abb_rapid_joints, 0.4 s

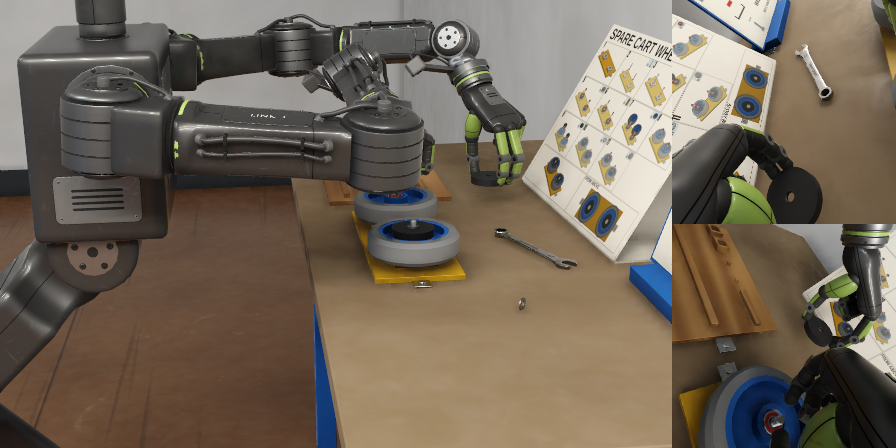R joints 86 13 -83 108 56 -76 59, 428 100 51, 1 1 -100, 79 61 2, 13, tips 17 27 106, 17 67 108, 6 43 75, -10 40 66, -21 39 59. L joints 87 43 -82 73 106 -63 -34, 590 194 46, -1 0 -100, -50 87 0, 51, tips 15 -14 125, 24 -80 125, 6 -80 125, -10 -43 56, -22 -42 51. Torso joints 331. Base. Camera 200 -1458 508, 8 95 -31, 100 -9 -2
T_ROB_R: MoveAbsJ [85.9,12.9,-83.0,108.0,55.9,-76.1,58.9], vmax, fine, tool0;
T_ROB_R: g_MoveTo 12.7;
T_ROB_R: Set_thumb [16.8,27.4,106.1];
T_ROB_R: Set_index [17.2,66.7,108.0];
T_ROB_R: Set_middle [6.3,43.3,74.6];
T_ROB_R: Set_ring [-9.8,40.1,66.0];
T_ROB_R: Set_little [-21.2,39.2,59.5];
T_ROB_L: MoveAbsJ [86.7,42.8,-81.8,73.1,105.8,-63.3,-33.9], vmax, fine, tool0;
T_ROB_L: g_MoveTo 51.4;
T_ROB_L: Set_thumb [14.8,-13.5,124.6];
T_ROB_L: Set_index [23.7,-80.3,125.3];
T_ROB_L: Set_middle [6.0,-79.6,125.4];
T_ROB_L: Set_ring [-10.1,-43.3,55.9];
T_ROB_L: Set_little [-22.1,-42.2,50.7];
Set_torso [330.6];
Set_base [0.0,0.0,0.0];

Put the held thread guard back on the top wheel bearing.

T_ROB_R: MoveAbsJ [88.3,24.1,-77.8,112.4,63.8,-76.3,50.7], vmax, fine, tool0;
T_ROB_R: Set_thumb [16.7,27.1,106.1];
T_ROB_R: Set_index [17.0,66.7,107.9];
T_ROB_R: Set_ring [-9.8,40.1,66.1];
T_ROB_R: Set_little [-20.9,38.8,58.9];
T_ROB_L: MoveAbsJ [93.6,47.2,-83.0,87.8,104.8,-64.7,-20.9], vmax, fine, tool0;
T_ROB_L: g_MoveTo 36.9;
T_ROB_L: Set_thumb [15.4,-26.4,123.5];
T_ROB_L: Set_index [23.0,-73.8,124.6];
T_ROB_L: Set_middle [6.0,-74.1,124.4];
T_ROB_L: Set_ring [-10.3,-43.1,55.7];
T_ROB_L: Set_little [-21.6,-41.8,51.0];
Set_base [-0.1,0.1,0.0];
